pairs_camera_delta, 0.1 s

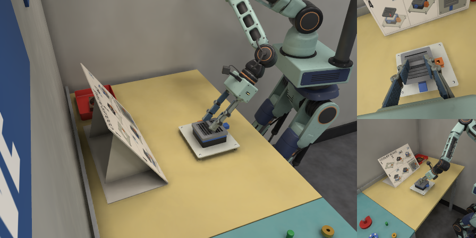R 115 6 1116, -61 75 24, -36 -53 76, 43. Base. Camera 741, -2 -82 -57

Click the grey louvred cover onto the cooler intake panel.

position x=+0 y=+11 z=+8 rotation rx=+0.1 ry=+0.2 rz=-0.3 grip=-9 | base forward=+0 left=+0 turn_left=+0.0
